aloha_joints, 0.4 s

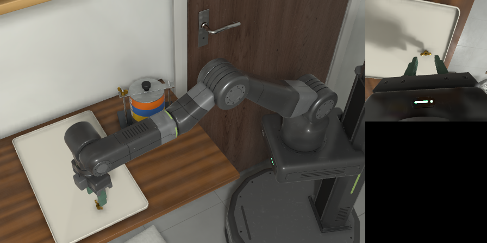R joints -26 63 28 0 89 -10, 739 254 65, 0 0 -100, -58 82 0, 44. Torso joints 372. Base. Camera 596 1022 1140, -8 -68 -73, -99 13 -1
[-0.448, 1.096, 0.484, 0.000, 1.557, -0.169, 0.40, 0.372, 0.000, 0.000, 0.000]

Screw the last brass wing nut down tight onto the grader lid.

[-0.447, 1.124, 0.528, 0.000, 1.486, -0.170, 0.40, 0.373, 0.000, 0.000, 0.000]
